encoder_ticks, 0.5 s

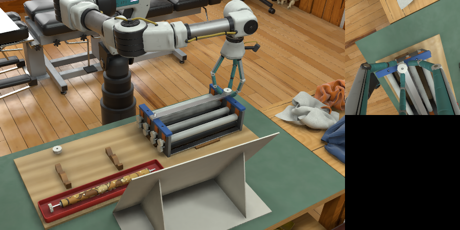R joints 102 -4 -86 71 -88 95 -51, 501 207 125, 0 0 -100, 60 -80 0, 37, tips 0 -25 200, 22 13 200, -21 13 200. Torso joints 248. Base. Camera 1524 -677 958, -69 44 -58, 51 86 4
3204,2003,1074,2859,1048,3131,1465,37,0,-25,200,22,13,200,-21,13,200,248,0,0,2048

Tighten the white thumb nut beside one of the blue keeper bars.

3200,2005,1080,2859,1044,3133,708,38,0,-26,200,22,13,200,-21,13,199,248,0,0,2048
